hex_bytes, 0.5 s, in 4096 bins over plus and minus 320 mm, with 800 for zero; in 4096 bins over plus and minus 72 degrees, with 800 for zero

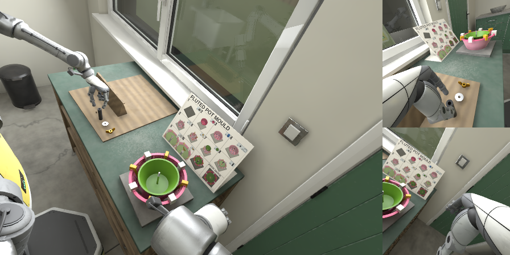R 135 534 171, 0 100 0, 79 0 62, 104, tips 9 -10 133, 25 112 135, 6 113 135, -11 113 131. L -328 758 822, -2 94 -35, -100 0 5, 18, tips 15 -27 134, 17 -74 136, 7 -47 81, -11 -43 72. Base. Camera 867, 15 70 70, 98 -22 0

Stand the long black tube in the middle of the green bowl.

8008008008008008000008008008008008008008008008008008008008027FA808800800800D4B800800800800800800800800800800800800800800800
